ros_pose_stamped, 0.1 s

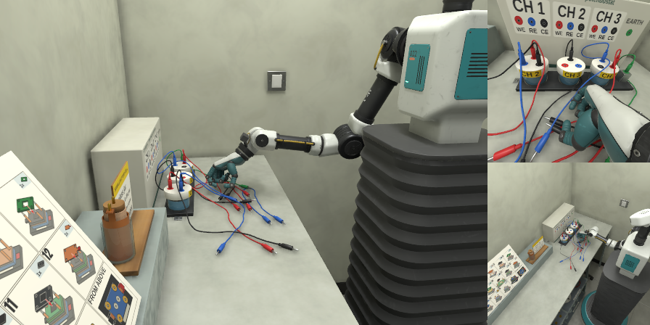R 551 -285 26, 19 45 -87, 92 -39 0, 13, tips 17 28 106, 18 67 108, 6 43 74, -10 40 66, -21 39 59. Base. Camera 599 842 512, -11 -94 -33, -99 12 0
pose: {position: {x: 0.5508, y: -0.2854, z: 0.0259}, orientation: {x: -0.807, y: -0.534, z: -0.209, w: 0.140}}
gripper: {position: 0.0126}
thumb: {thumb_x: 0.0172, thumb_y: 0.0275, thumb_z: 0.1062}
index: {index_x: 0.0176, index_y: 0.0668, index_z: 0.1079}
middle: {middle_x: 0.0063, middle_y: 0.0434, middle_z: 0.0741}
ring: {ring_x: -0.0100, ring_y: 0.0401, ring_z: 0.0656}
little: {little_x: -0.0215, little_y: 0.0389, little_z: 0.0594}
base: {forward: 0.0000, left: 0.0000, turn_left: 0.000}

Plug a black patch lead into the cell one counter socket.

pose: {position: {x: 0.5447, y: -0.2788, z: 0.0122}, orientation: {x: -0.809, y: -0.531, z: -0.209, w: 0.140}}
gripper: {position: 0.0122}
index: {index_x: 0.0176, index_y: 0.0668, index_z: 0.1078}
middle: {middle_x: 0.0063, middle_y: 0.0434, middle_z: 0.0736}
ring: {ring_x: -0.0100, ring_y: 0.0398, ring_z: 0.0655}
little: {little_x: -0.0209, little_y: 0.0388, little_z: 0.0589}
